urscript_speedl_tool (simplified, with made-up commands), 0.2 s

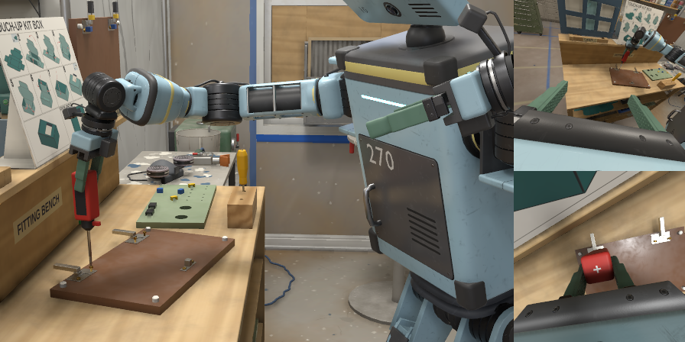R -371 373 1382, -25 97 8, 32 0 95, 42. L 170 138 814, -82 39 42, 46 1 89, 110. Base. Camera 600, 0 24 97, 100 0 0

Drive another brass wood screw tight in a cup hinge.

right: speedl(in_tool([-0.005, -0.001, 0.025, 0.00, 0.00, 0.00]), a=5)
right: rq_move(179)
left: speedl(in_tool([0.000, 0.000, 0.000, 0.00, 0.00, 0.00]), a=5)
left: rq_move(0)
set_base([0.000, 0.000, 0.00])
